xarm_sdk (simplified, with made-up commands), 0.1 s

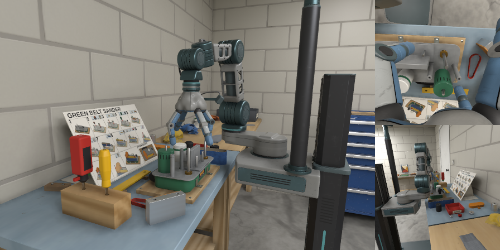R 271 327 187, 0 -1 -100, 59 80 -1, 114, tips 0 -67 158, 122 0 140, 0 66 159, -123 0 140. Base. Camera -93 1059 370, 45 -88 -17, -89 -46 1
arm.set_servo_cartesian([270.9, 326.9, 187.4, -179.4, 0.2, 143.5])
arm.set_gripper_position(605)
arm.move_thumb(0.0, -67.5, 158.1)
arm.move_index(121.9, 0.0, 139.7)
arm.move_middle(0.0, 65.6, 158.7)
arm.move_ring(-122.5, 0.0, 139.6)
base.move(0.0, 0.0, 0.0)

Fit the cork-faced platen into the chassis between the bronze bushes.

arm.set_servo_cartesian([264.3, 387.8, 185.2, -180.0, -0.2, 146.0])
arm.set_gripper_position(594)
arm.move_thumb(0.0, -70.5, 158.1)
arm.move_index(123.9, 0.0, 137.7)
arm.move_middle(0.0, 70.6, 157.7)
arm.move_ring(-124.5, 0.0, 137.6)
